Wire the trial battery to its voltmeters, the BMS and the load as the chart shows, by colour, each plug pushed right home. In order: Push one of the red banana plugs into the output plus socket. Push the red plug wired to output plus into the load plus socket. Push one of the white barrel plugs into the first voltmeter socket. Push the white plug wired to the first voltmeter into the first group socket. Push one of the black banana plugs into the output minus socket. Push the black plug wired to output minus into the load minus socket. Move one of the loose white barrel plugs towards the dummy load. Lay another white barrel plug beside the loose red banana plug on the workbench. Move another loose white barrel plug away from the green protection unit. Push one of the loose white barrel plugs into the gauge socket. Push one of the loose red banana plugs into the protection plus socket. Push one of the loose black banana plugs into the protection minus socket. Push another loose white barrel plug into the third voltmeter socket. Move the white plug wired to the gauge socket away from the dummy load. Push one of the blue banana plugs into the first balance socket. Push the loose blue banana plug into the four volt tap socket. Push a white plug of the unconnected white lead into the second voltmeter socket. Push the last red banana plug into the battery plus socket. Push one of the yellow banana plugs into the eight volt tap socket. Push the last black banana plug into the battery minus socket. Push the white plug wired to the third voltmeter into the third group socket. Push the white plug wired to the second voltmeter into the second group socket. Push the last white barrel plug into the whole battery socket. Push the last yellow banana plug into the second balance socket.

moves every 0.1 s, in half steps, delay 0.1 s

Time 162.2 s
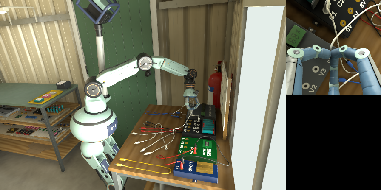C523 R567661545491590458403502523000t500486632i506499634m498503633e493569558

R499512498538500493500
R500512500534500494500
R500512500528500496500
R502516499516502497500
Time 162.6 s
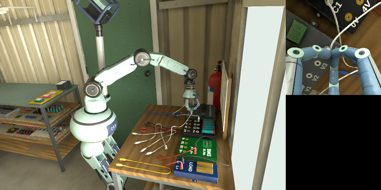C523 R567661545497598482403501523000t500486632i506499634m498503634e491562551

R504518501
R503522503i490499495
R503524503t500504498i489498494m507494494
R502526501i488498493m507493494
